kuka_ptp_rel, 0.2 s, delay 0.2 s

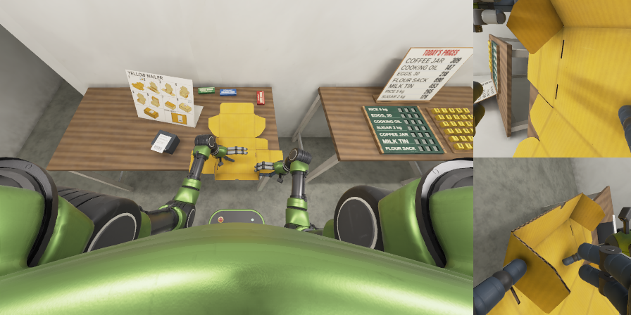R joints 12 -11 101 20 -101 -91, 371 -126 88, 3 87 -49, 21 47 85, 49, tips 0 -34 146, 12 33 146, -12 33 146. L joints -10 2 87 20 -85 -79, 468 -10 81, 3 -87 -49, -2 49 -87, 126, tips 0 74 145, 12 -73 147, -12 -73 146. Torso joints 708. Base. Head 0 66. Camera 88 -1 910, 41 0 -91, 0 -100 0

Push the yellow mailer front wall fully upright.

R: PTP_REL {A1 -1.79, A2 -0.63, A3 -1.67, A4 4.16, A5 0.87, A6 2.81}
R: GRIP(49.6)
